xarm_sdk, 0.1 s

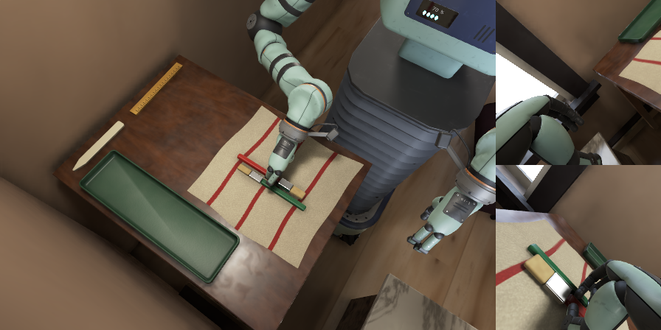R 453 -147 9, 21 0 -98, 98 0 21, 4, tips 15 26 90, 15 48 92, 5 38 53. L 430 144 131, 0 0 -100, -100 -1 0, 42, tips 13 -12 104, 18 -66 105, 4 -67 105. Base. Camera 742 -34 703, -37 -24 -90, -58 82 2
right.set_servo_cartesian([453.3, -146.6, 9.1, 168.1, -0.1, 90.1])
right.set_gripper_position(47)
right.move_thumb(14.9, 25.9, 90.5)
right.move_index(15.3, 48.3, 91.8)
right.move_middle(5.5, 37.6, 52.8)
left.set_servo_cartesian([430.1, 143.5, 131.0, -179.9, 0.0, -89.3])
left.set_gripper_position(446)
left.move_thumb(12.9, -11.7, 104.5)
left.move_index(17.7, -66.4, 105.3)
left.move_middle(3.5, -66.7, 105.1)
base.move(0.0, 0.0, 0.0)

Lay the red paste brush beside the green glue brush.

right.set_servo_cartesian([453.4, -146.6, 9.2, 168.1, -0.2, 90.1])
right.set_gripper_position(51)
right.move_thumb(14.8, 24.9, 90.5)
right.move_index(15.3, 49.3, 91.8)
right.move_middle(5.5, 37.6, 52.7)
left.set_servo_cartesian([430.0, 143.6, 131.0, -179.9, 0.0, -89.3])
left.set_gripper_position(445)
left.move_thumb(13.1, -11.5, 104.5)
left.move_index(17.7, -67.0, 105.6)
left.move_middle(3.5, -66.6, 105.1)
base.move(0.1, -0.1, 0.0)
